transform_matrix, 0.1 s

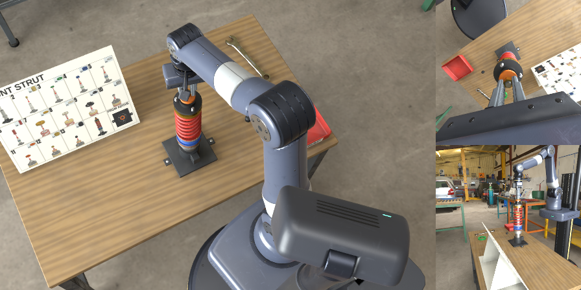R 487 -28 410, 1 0 -100, 42 91 0, 18. Base. Camera -39 360 1584, 28 -28 -92, -64 -77 4
matrix: -0.909 0.417 0.009 0.487 0.417 0.909 0.001 -0.028 -0.008 0.004 -1.000 0.410; gripper: 0.018
base: 0.000 0.000 0.000

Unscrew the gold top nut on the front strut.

matrix: -0.997 -0.083 0.001 0.485 -0.083 0.997 -0.002 -0.028 -0.001 -0.002 -1.000 0.409; gripper: 0.000
